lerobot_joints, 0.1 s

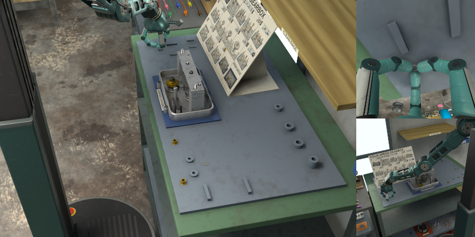R joints -60 37 35 -21 -35 -148, 371 456 869, 0 1 -100, -76 -65 -1, 10, tips 0 -15 136, 11 6 136, -11 6 136. Torso joints 829. Base. Camera 151 -1169 1941, 14 73 -66, 98 -19 -1
{"j1.pos": -59.8, "j2.pos": 37.1, "j3.pos": 35.1, "j4.pos": -21.0, "j5.pos": -35.3, "j6.pos": -147.8, "grip.pos": 7, "thumb_x.pos": 0.0, "thumb_y.pos": -15.1, "thumb_z.pos": 136.1, "index_x.pos": 10.8, "index_y.pos": 6.2, "index_z.pos": 136.0, "middle_x.pos": -10.8, "middle_y.pos": 6.2, "middle_z.pos": 136.1, "t1.pos": 829.4, "forward.pos": 0.0, "left.pos": 0.0, "turn_left.pos": 0.0}

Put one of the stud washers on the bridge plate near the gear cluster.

{"j1.pos": -59.8, "j2.pos": 35.7, "j3.pos": 40.0, "j4.pos": -19.5, "j5.pos": -39.1, "j6.pos": -149.4, "grip.pos": 0, "thumb_x.pos": 0.0, "thumb_y.pos": -10.0, "thumb_z.pos": 132.8, "index_x.pos": 3.7, "index_y.pos": 2.2, "index_z.pos": 130.7, "middle_x.pos": -3.7, "middle_y.pos": 2.2, "middle_z.pos": 130.8, "t1.pos": 829.2, "forward.pos": 0.0, "left.pos": 0.0, "turn_left.pos": 0.0}
